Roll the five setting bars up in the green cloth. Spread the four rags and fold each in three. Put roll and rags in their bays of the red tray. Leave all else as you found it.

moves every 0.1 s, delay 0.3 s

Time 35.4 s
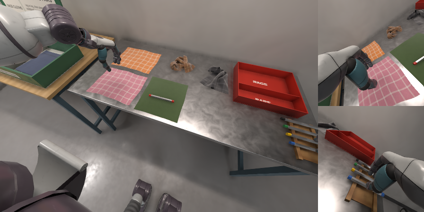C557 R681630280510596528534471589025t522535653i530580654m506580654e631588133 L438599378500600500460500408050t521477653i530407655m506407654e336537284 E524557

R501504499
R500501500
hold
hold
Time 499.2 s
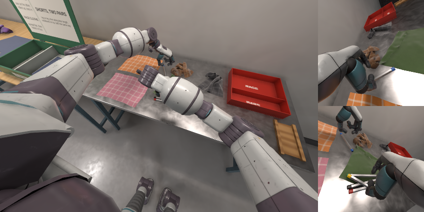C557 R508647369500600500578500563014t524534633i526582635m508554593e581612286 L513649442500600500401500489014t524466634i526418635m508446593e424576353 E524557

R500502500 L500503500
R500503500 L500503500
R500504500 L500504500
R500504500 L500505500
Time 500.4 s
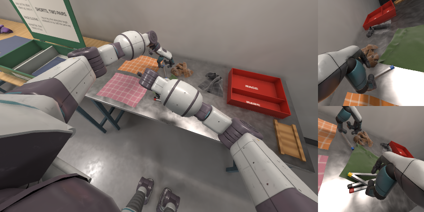C557 R509651369500600500578500563014t524534633i526582635m508554593e581613285 L513654442500600500401500489014t524466634i526418635m508446593e425579352 E524557

R500503500 L500504500
R500502500 L500503500
hold
L500501500
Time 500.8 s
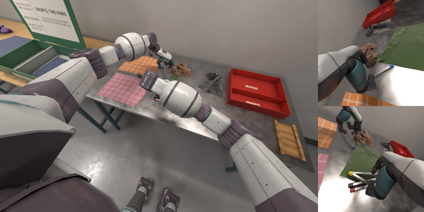C557 R508654369500600500578500563014t524534633i526582635m508554593e581614285 L513657442500600500401500489014t524466634i526418635m508446593e426580352 E524557

R500500500
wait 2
R501503498 L500502500
R502506496 L500506501
R503510494 L500511502500499500500
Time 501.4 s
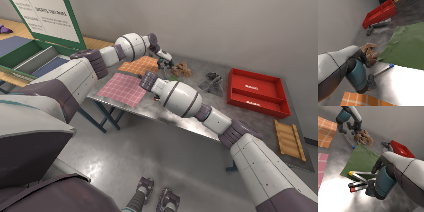C557 R508654369500600500578500563014t524534633i526582635m508554593e581614285 L513658442500600500401500489014t524466634i526418635m508446593e427581352 E524557

R503513493 L500514502e506503500
R503514493 L499514502500499500500
R503513495500501500500 L499512502500499500500
R502511497 L499511501
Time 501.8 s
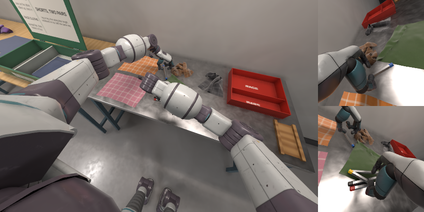C557 R509656367500600500578500563014t524534633i526582635m508554593e582615283 L513660443500600500401500489014t524466634i526418635m508446593e428582352 E524557

R500510499 L500509501
R500508500 L501507501
R500507500 L501506500
R500506500 L500505500
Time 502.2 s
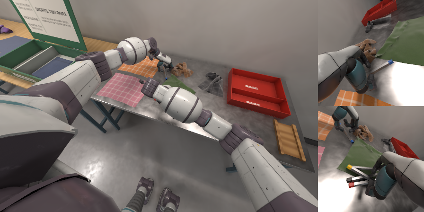C557 R510662365500600500578500563014t524534633i526582635m508554593e583618281 L513666443500600500401500487014t524466634i526418635m508446593e430583351 E524557

R500504500 L499504500
R499502500
R500502500
hold
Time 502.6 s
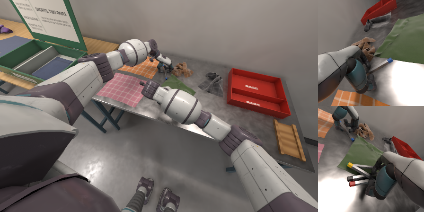C557 R510665365500600500578500562014t524534633i526582635m508554593e582619280 L513668443500600500401500487014t524466634i526418635m508446593e432585351 E524557

hold
Lt500499500
Rt500503501i500497501 Lt500496500i501503501
Rt500505501i500496501 Lt500495500i501504501
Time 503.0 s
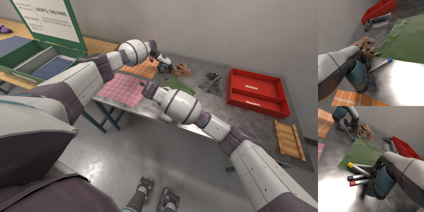C557 R510665365500600501578500562013t524534633i526582635m508554593e582619280 L513668444500600500401500487014t524466634i526418635m508446593e432585351 E524557

Rt500504500i500496501 Li501504501
Rt500503500i501496501 Li500505500
Ri501496501 Li500505500
Ri501496501 Lt500499499i500505500
Rt500502500i500495501 Lt499503500i500504501
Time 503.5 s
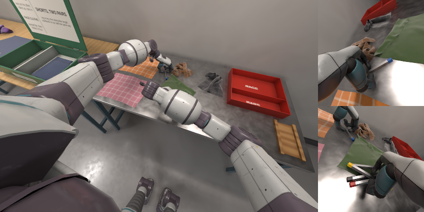C557 R510665365500600501578500562008t524538634i526578635m508554593e582619280 L513668444500600500401500487008t524462634i527422635m508446593e432585351 E524557

Rt500504499i500495500 Lt500504500i501504501
Rt500500499i499500500 Lt500499500i500501500m500500499
Rt500502498i500499499m500500498 Lt500495498i500501498m500500497
Rt501504498i501497498m500499496 Lt500492498i500502498m500501496
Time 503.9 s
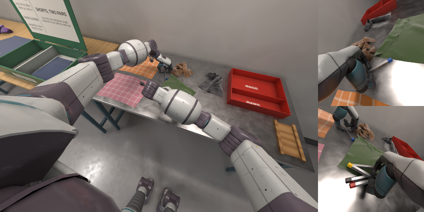C557 R510665365500600501578500562004t524540634i527573635m508554593e582619280 L513668444500600500401500487005t524462633i527427635m508446593e432585351 E524557

Rt501505498 Lt500494498m500500496
Rt501506498i501495498m500500496 Li501504499m500500496
Rm500500496 Lt501495499i501505499m500500496
Rm500500496 Lt501496499i501504499m500500496
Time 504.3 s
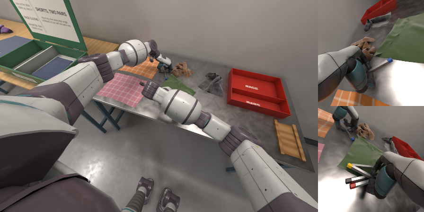C557 R510665365500600501578500562002t524540633i527572635m508554591e582619280 L513669444500600500401500487003t524460633i527428634m508446590e432585351 E524557

Rm500500496 Lt500497499i500503499m500500496
Rt500503499i500497499m500500496
R500499500 L500499500
R500495500 L500496500
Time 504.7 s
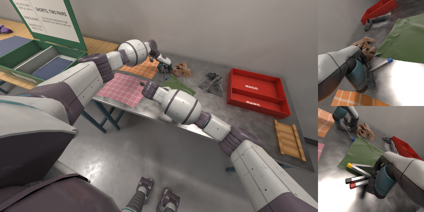C557 R510665365500600501578500562002t524541633i527572634m509554586e582619280 L513668444500600500401500487002t524460633i527429635m508446585e432585351 E524557

R500493500m500501500e502495504 L500493500
R500491500m500501501 L500491500m500500501
R500491500t500503499i500497499 L500491500t501497499i501503499
R500491500t500504499m500501500 L501491500t501496499i501504499m500499500
